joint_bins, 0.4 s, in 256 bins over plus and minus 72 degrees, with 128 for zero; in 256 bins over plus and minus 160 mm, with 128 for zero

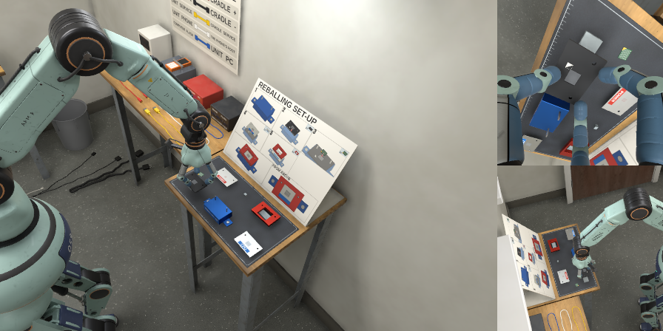R joints -11 35 104 -3 35 -9, 476 91 59, 0 0 -100, 93 37 0, 50, tips 0 -34 145, 28 17 145, -28 17 145. Torso joints 291. Base. Camera 328 -696 939, 26 65 -72, 95 -32 6

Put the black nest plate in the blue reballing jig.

142 132 116 130 138 112 83 128 128 128 128 128 128 128 128 128 128 128 128 128
